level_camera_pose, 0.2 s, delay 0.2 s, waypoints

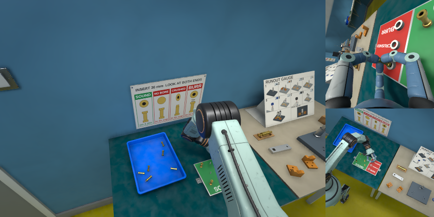R 354 688 470, 87 39 -29, -38 92 12, 5, tips 0 -10 131, 10 6 131, -9 5 131. Base. Camera 732, 0 63 78, 100 0 0
R589672367587539471462592512005t500500500i500500500m500500500 B500500500

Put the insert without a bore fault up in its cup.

R589673367587539471462592512000t500505497i492495494m509495494
